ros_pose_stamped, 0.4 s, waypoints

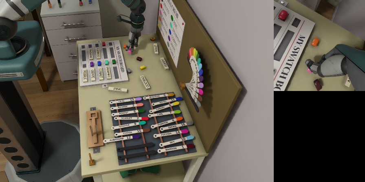R 554 211 836, -16 -58 -80, 21 77 -60, 0, tips 49 50 116, 20 44 119, 5 40 64. Base. Camera 444 -781 1633, 9 66 -75, 99 -12 2
pose: {position: {x: 0.5539, y: 0.2114, z: 0.8361}, orientation: {x: -0.124, y: -0.940, z: 0.315, w: 0.042}}
gripper: {position: 0.0000}
thumb: {thumb_x: 0.0487, thumb_y: 0.0501, thumb_z: 0.1159}
index: {index_x: 0.0204, index_y: 0.0443, index_z: 0.1186}
middle: {middle_x: 0.0050, middle_y: 0.0402, middle_z: 0.0637}
base: {forward: 0.0000, left: 0.0000, turn_left: 0.000}

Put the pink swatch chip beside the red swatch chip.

pose: {position: {x: 0.4911, y: 0.2482, z: 0.8489}, orientation: {x: -0.060, y: -0.947, z: 0.316, w: 0.019}}
thumb: {thumb_x: 0.0421, thumb_y: 0.0504, thumb_z: 0.1173}
index: {index_x: 0.0204, index_y: 0.0453, index_z: 0.1196}
base: {forward: 0.0001, left: 0.0000, turn_left: 0.000}
